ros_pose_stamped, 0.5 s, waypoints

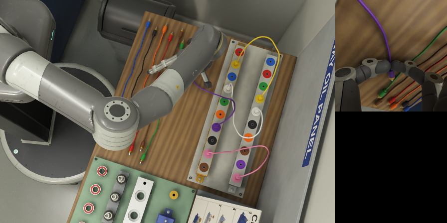R 563 112 -3, -19 0 -98, -89 -43 17, 0, tips 0 -13 157, 30 125 157, 0 8 161, -30 124 157. Base. Camera 543 -364 1408, -2 23 -97, 99 10 0
pose: {position: {x: 0.5633, y: 0.1123, z: -0.0029}, orientation: {x: 0.843, y: -0.530, z: -0.081, w: 0.049}}
gripper: {position: 0.0000}
thumb: {thumb_x: 0.0000, thumb_y: -0.0134, thumb_z: 0.1571}
index: {index_x: 0.0303, index_y: 0.1250, index_z: 0.1567}
middle: {middle_x: 0.0000, middle_y: 0.0085, middle_z: 0.1606}
ring: {ring_x: -0.0303, ring_y: 0.1241, ring_z: 0.1572}
base: {forward: 0.0000, left: 0.0000, turn_left: 0.000}

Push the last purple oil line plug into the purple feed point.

pose: {position: {x: 0.5623, y: 0.1121, z: 0.0131}, orientation: {x: 0.841, y: -0.533, z: -0.082, w: 0.052}}
thumb: {thumb_x: 0.0000, thumb_y: -0.0064, thumb_z: 0.1580}
index: {index_x: 0.0303, index_y: 0.1251, index_z: 0.1570}
middle: {middle_x: 0.0000, middle_y: 0.0101, middle_z: 0.1599}
ring: {ring_x: -0.0303, ring_y: 0.1240, ring_z: 0.1571}
